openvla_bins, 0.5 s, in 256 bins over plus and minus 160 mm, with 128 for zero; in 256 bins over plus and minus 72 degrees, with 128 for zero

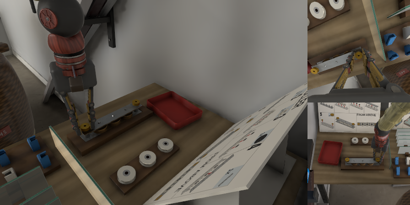R -193 58 527, -5 83 56, -89 22 -39, 24. Camera 418, 5 -83 -56

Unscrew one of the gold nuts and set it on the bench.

128 128 127 131 79 95 27
